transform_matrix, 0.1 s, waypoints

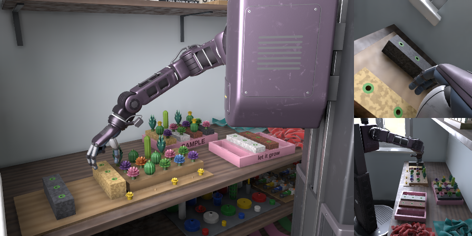R 478 -230 867, 0 0 -100, 78 63 0, 55, tips 13 5 105, 20 73 106, 5 73 106, -8 34 55, -18 32 50. Base. Camera 142 566 1227, 13 -96 -26, -99 -13 -2
matrix: -0.630 0.777 -0.001 0.478 0.777 0.630 0.004 -0.230 0.004 0.001 -1.000 0.867; gripper: 0.055; thumb: 0.013 0.005 0.105; index: 0.020 0.073 0.106; middle: 0.005 0.073 0.106; ring: -0.008 0.034 0.055; little: -0.018 0.032 0.050
base: 0.000 0.000 0.000

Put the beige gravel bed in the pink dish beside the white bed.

matrix: -0.623 0.782 0.004 0.478 0.782 0.623 0.000 -0.230 -0.003 0.003 -1.000 0.859; index: 0.020 0.074 0.106; middle: 0.005 0.073 0.105; little: -0.017 0.032 0.049
